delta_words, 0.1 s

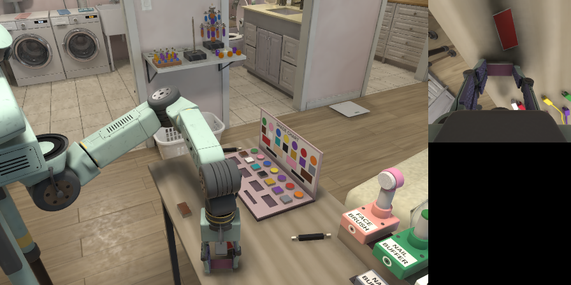R -2 626 490, 0 100 0, 100 0 0, 52. Base. Camera 1492, -2 52 85, 100 3 0

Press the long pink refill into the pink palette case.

R up 4 close 13
